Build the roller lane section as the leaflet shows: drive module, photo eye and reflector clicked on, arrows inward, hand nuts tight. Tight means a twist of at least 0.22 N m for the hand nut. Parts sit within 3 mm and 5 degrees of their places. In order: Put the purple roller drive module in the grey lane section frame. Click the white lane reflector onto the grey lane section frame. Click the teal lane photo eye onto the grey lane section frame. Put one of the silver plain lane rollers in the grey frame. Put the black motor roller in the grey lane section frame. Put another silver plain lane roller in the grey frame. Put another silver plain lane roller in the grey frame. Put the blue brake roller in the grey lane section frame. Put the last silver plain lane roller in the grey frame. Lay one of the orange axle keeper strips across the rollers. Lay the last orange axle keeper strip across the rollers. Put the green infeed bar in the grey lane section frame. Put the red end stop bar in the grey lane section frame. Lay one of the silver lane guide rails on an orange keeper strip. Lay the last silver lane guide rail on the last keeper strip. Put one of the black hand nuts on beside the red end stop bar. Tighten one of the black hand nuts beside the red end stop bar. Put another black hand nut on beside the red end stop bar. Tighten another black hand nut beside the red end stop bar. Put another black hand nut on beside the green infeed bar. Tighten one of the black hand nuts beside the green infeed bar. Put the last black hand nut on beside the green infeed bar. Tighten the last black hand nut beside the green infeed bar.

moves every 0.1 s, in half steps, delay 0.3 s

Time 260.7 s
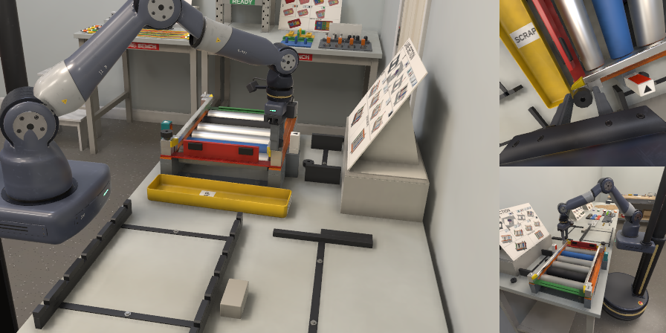C525 R520638573499600500531500595040e449544544

R498498499500604500500
R498498499500608500500
R496498498500610500500
R496498498500608500500
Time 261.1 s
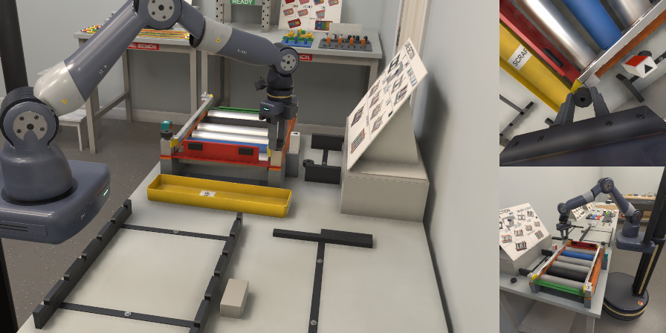C525 R520638573499600500560501580032e449544544

R496498498500610500500
R496498498500610500500
R496498498499610502500
R496498498499608502500
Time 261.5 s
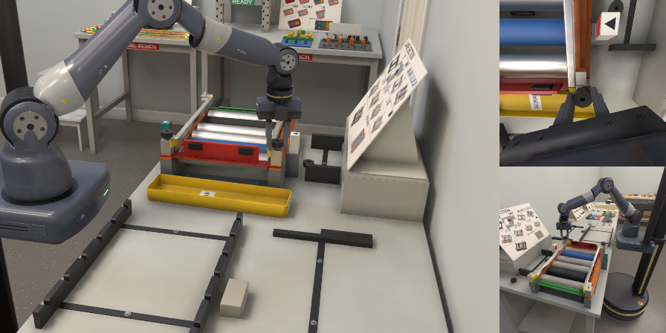C525 R520638573499600500600501503032e449544544

R496498498500608500500
R496498498500608500500
R496498498500608500500
R496498498500608500500
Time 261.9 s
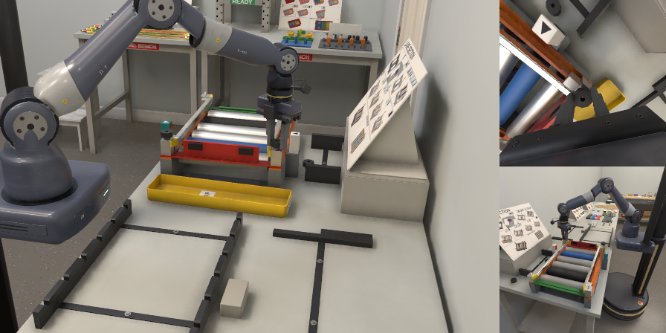C525 R520638573499600500577500436032e449544544

R496498498502610501500
R496498498500610500500
R496498498500608500500
R496498498500606500500
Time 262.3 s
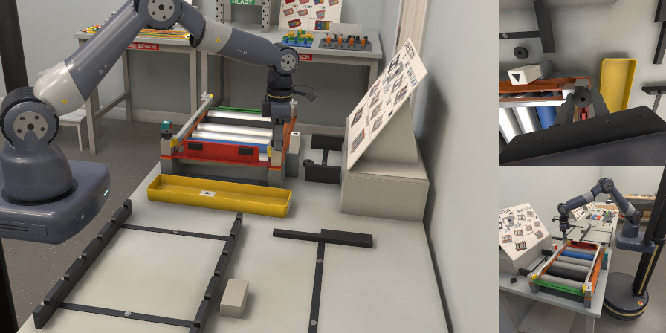C525 R520638573499600500498500400032e449544544

R496498498500608500500
R496498498500608500500
R496498498500610500500
R498498499500610500500
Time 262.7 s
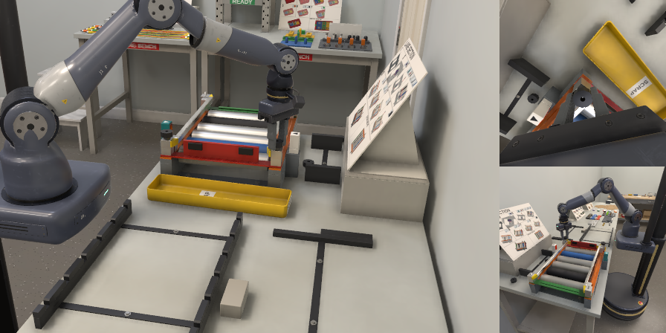C525 R520638573499600500426499433032e449544544

R498498499500606500500
R498498499500608500500
R498498499500608500500
R498498499500602500500
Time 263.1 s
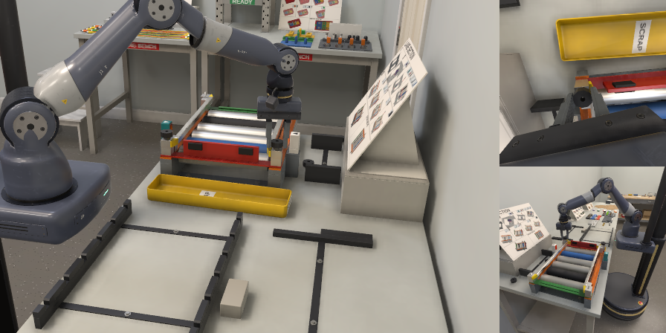C525 R520638573499600500400499508032e449544544

R498498499500564500500
R498498499500522500500
R498498499500504500500
hold
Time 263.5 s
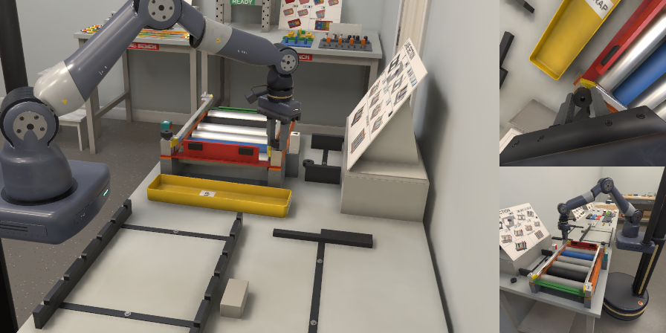C525 R520638573499600500435500576032e449544544

R498498499500498500510
R498498499500488500507
R497498496500472500500
R497498496500438500500
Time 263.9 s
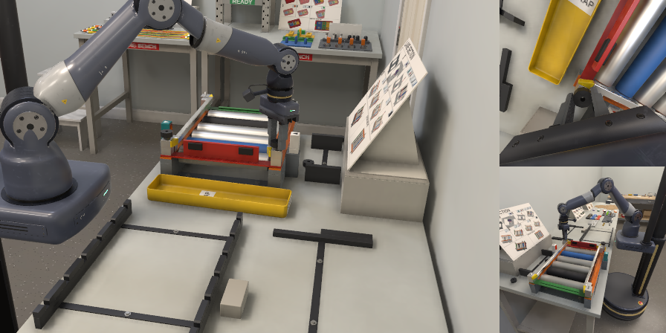C525 R520638573499600500444500583032e449544544

R497498496500408500500
R498498499501394498500
R496498498501392498500
R496498498500390500500
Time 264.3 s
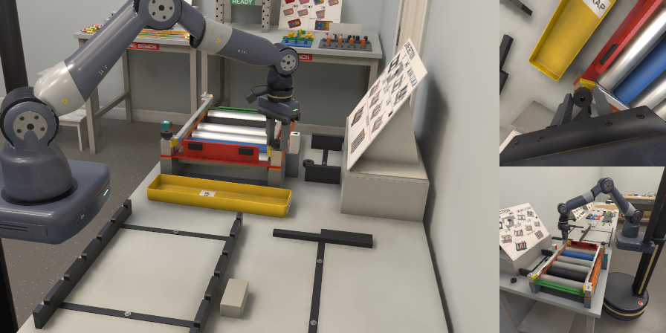C525 R520638573499600500431500573039e449544544

R498498499500392500500
R498498499500392500500
R499498497500392500500
R499498497500392500500
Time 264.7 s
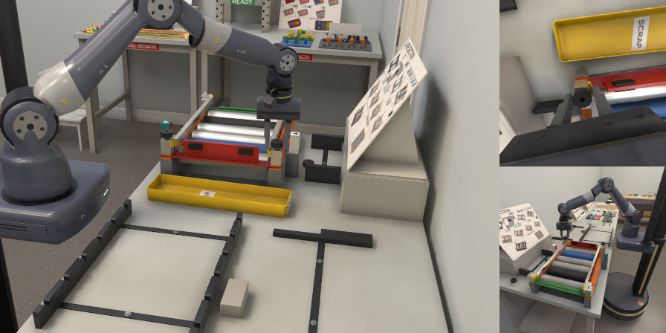C525 R520639573499600500400499492039e449544544

R498498499500392500500
R496498498500394500500
R496498498500390500500
R498498499500390500500
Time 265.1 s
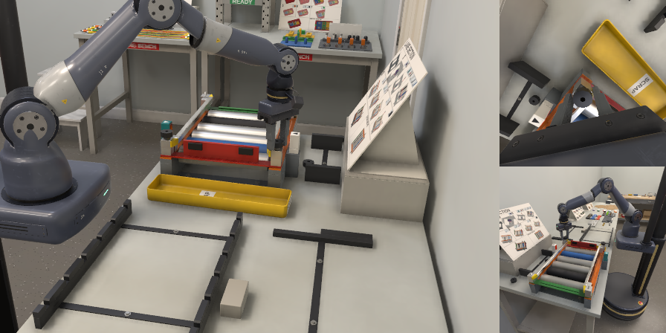C525 R520639573499600500430499429039e449544544

R498498499500390500500
R498498499500392500500
R497498496500392500500
R497498496500392500500
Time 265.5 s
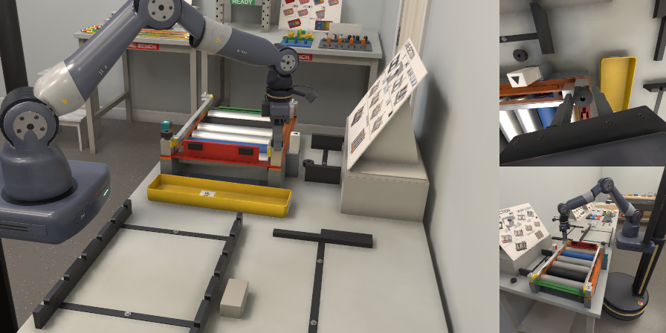C525 R520639573499600500503500400039e449544544

R498498499500392500500
R498498499500390500500
R498498499500392500500
R496498498500392500500
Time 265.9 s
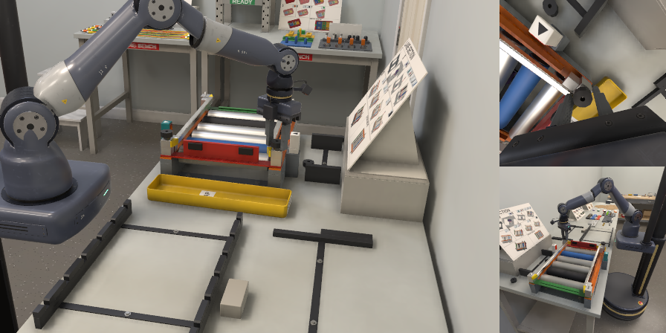C525 R520639573499600499581500441039e449544544

R496498498503390499500
R498498499503390499500
R499496497500392500500
R499498497498394499500
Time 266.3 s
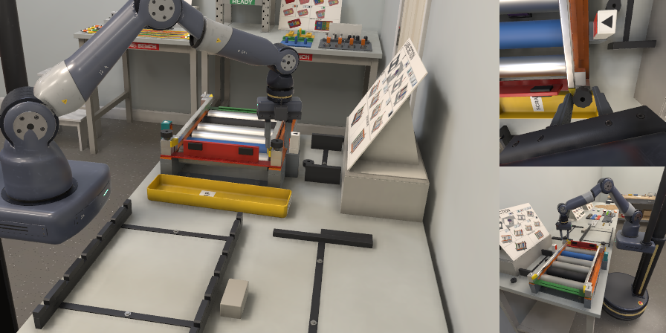C525 R520639573499600499598501518039e449544544

R498498499501398498500
R496498498500436500500
R496498498500478500500
R498498499
